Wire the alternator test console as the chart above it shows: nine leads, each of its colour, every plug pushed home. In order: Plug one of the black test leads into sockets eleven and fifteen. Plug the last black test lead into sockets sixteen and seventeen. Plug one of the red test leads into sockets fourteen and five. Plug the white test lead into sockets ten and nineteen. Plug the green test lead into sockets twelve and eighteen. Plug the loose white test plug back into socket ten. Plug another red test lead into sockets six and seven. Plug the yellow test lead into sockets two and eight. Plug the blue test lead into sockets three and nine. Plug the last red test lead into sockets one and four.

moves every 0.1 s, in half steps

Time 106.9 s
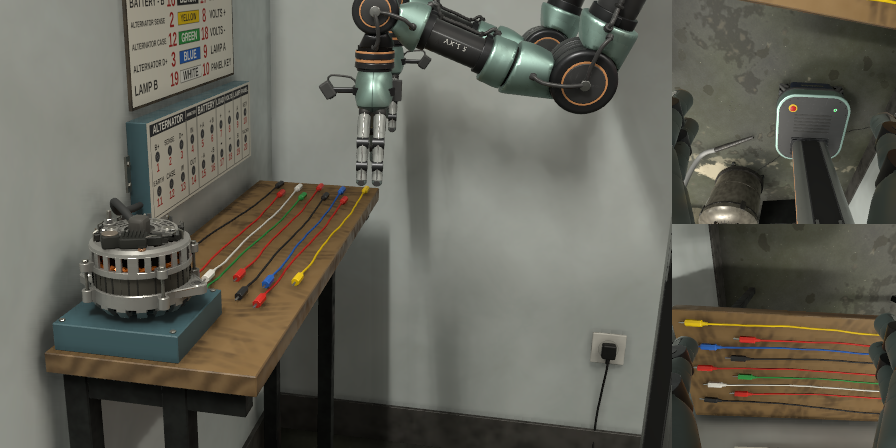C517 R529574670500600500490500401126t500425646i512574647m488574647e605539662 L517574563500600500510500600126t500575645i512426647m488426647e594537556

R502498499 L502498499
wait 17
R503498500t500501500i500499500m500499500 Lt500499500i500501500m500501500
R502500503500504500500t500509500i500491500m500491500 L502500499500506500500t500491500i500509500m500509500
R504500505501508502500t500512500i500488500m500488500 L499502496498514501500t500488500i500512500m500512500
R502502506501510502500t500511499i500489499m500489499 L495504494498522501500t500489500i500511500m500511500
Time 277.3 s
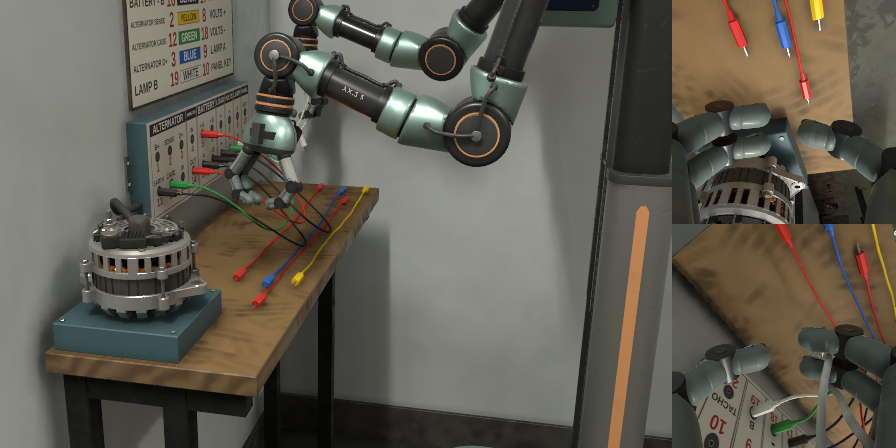C517 R482581706493599492577500436019t500482629i512517630m488518631e560543690 L474591559487598488585505448018t500518630i512483630m488483630e556557549

Rm500499499 L503500498
hold
Rm500499500
Rm500499500
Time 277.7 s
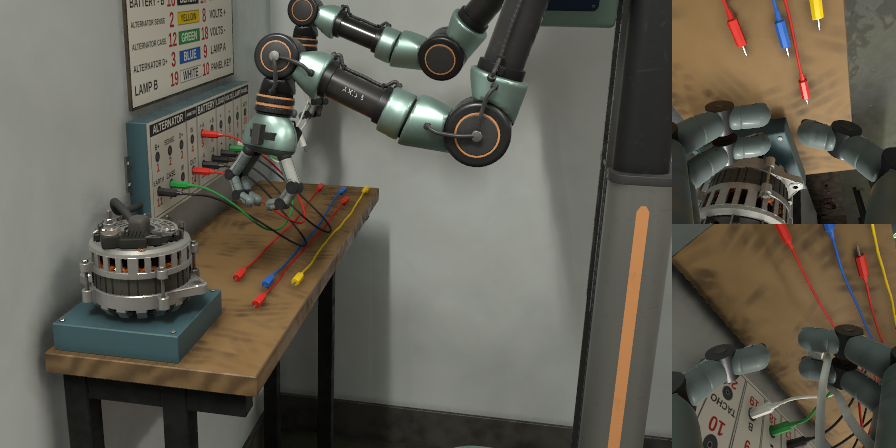C517 R482581707494599492578500437018t500482629i512517630m488517630e560543690 L474591558487598488586505449018t500518630i512483630m488483630e556557549

hold
Rt500499500i500501500m500501500
R504506499t500490500i500509500m500510500
R504520499t500484502i500518504m500521504
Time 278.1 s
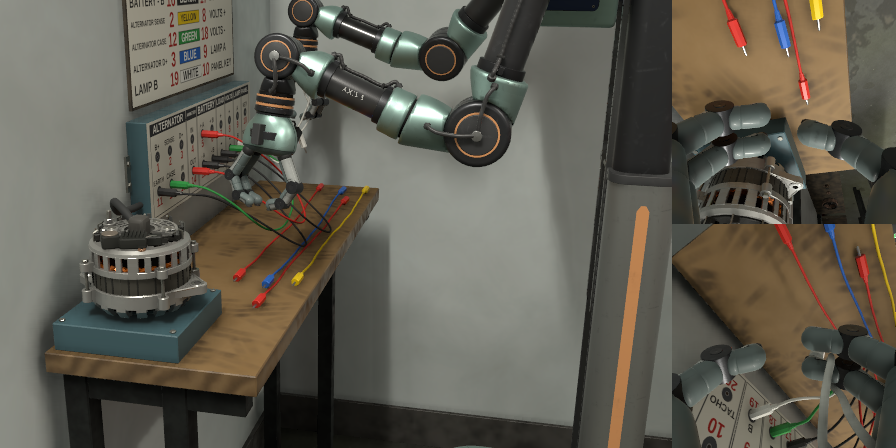C517 R482582707494599492578500437029t500476630i512522630m488522631e560543690 L474591558487598488586505449018t500518630i512483630m488483630e556557549

R502528499t500483509i500524516m500533515
R500530500t500480515i500517514m500529514
R502530499m500520509
R503532498i500505504m500513504
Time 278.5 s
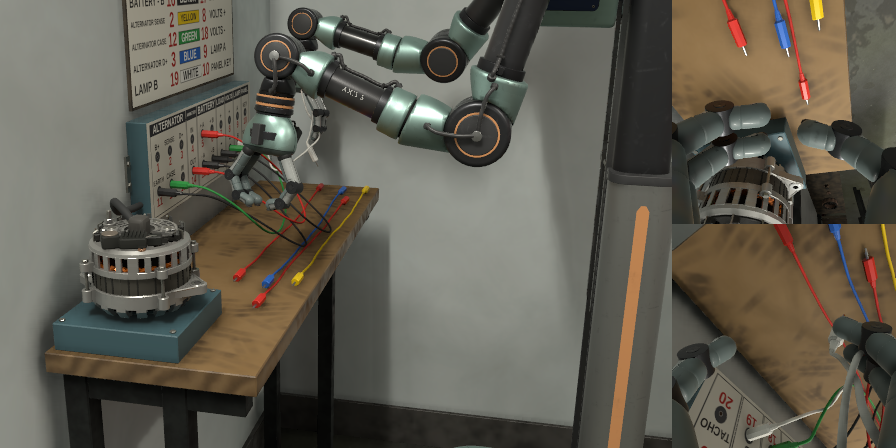C517 R482589707494599492578500437078t500454645i512543645m488555646e561544689 L474591558487598488586505449018t500518630i512483630m488483630e556557549

R503532498t500498502i500505503m500507503
R503530500m500501502
R503530500m500496501
R502528499i500499500m500493500
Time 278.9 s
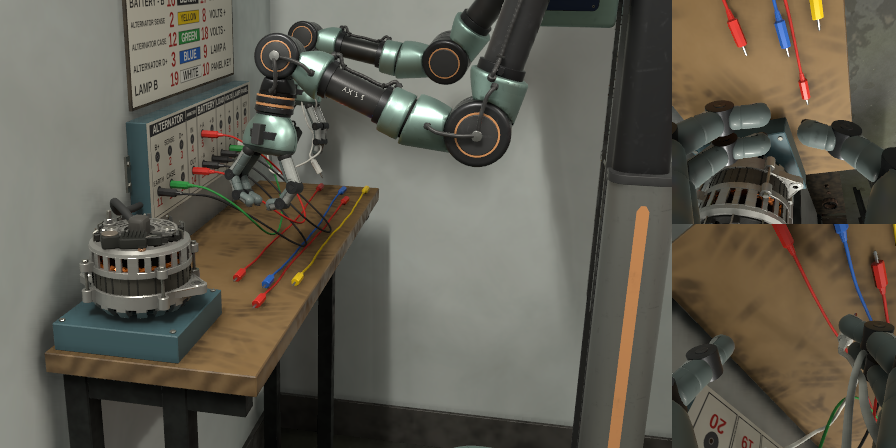C517 R482596707494599492578500437082t500454646i512548648m488557649e562544688 L474591558487598488586505449018t500518630i512483630m488483630e556557549

R502520499m500492500 L502498499
Ri500498500m500492499
Rm500493499
R502498499i500498499m500494498
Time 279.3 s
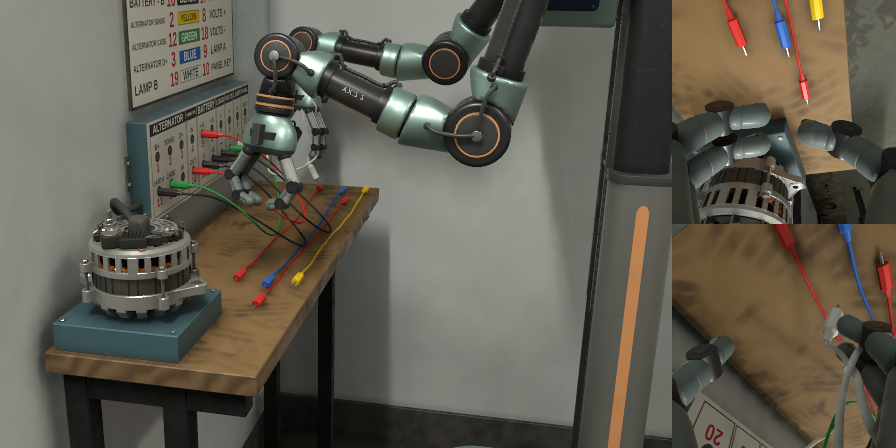C517 R482598707494599492578500437076t500453646i512547648m488547648e562545688 L474591558487598488586505449018t500518630i512483630m488483630e556557549

hold
Rm500498499
hold
hold
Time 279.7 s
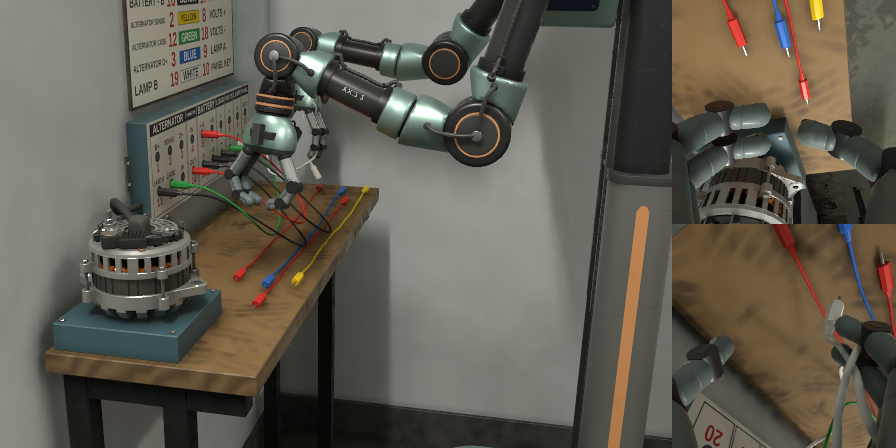C517 R482598707494599492578500437074t500453646i512545647m488544646e562545688 L474591558487598488586505449018t500518630i512483630m488483630e556557549

hold
Rm500501500
hold
hold
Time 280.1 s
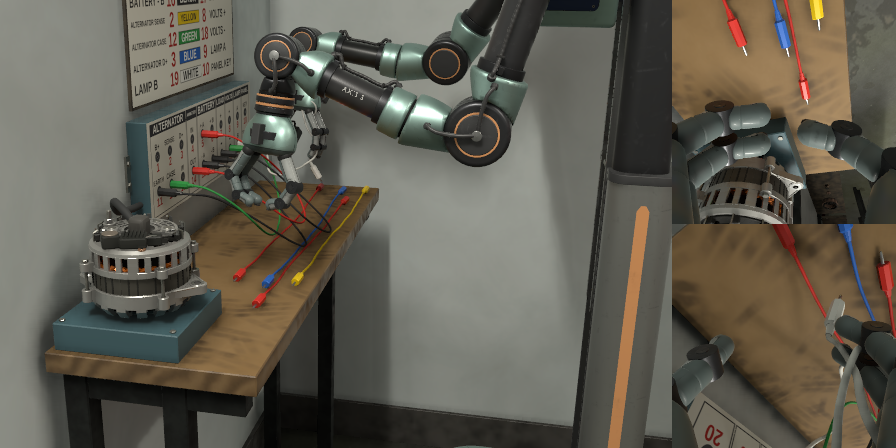C517 R482598707494599492578500437074t500453646i512545647m488544646e562545688 L474591558487598488586505449018t500518630i512483630m488483630e556557549

Rm500501500
hold
Ri500501499m500501500
hold
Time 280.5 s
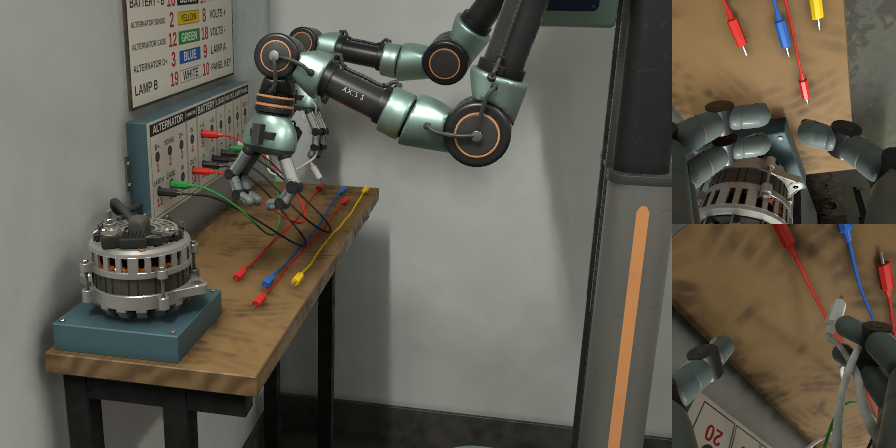C517 R482598707494599492578500437075t500453646i512545646m488545646e562545688 L474591558487598488586505449018t500518630i512483630m488483630e556557549

R502488496500502503500m500501500
R505468489496506505500m500501500
R509448481493512508500
R510438476493514510500i500500501
